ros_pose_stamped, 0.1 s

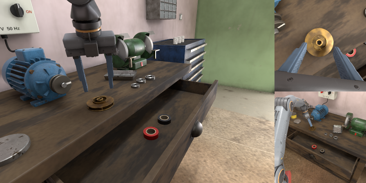R 342 715 241, 28 2 -96, 9 -100 1, 70. Camera -143 657 409, 91 -13 -39, -16 -99 -5
pose: {position: {x: 0.3420, y: 0.7153, z: 0.2407}, orientation: {x: -0.989, y: -0.043, z: -0.142, w: 0.003}}
gripper: {position: 0.0699}

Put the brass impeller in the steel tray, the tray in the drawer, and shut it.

pose: {position: {x: 0.3471, y: 0.7177, z: 0.2385}, orientation: {x: -0.988, y: -0.044, z: -0.146, w: 0.005}}
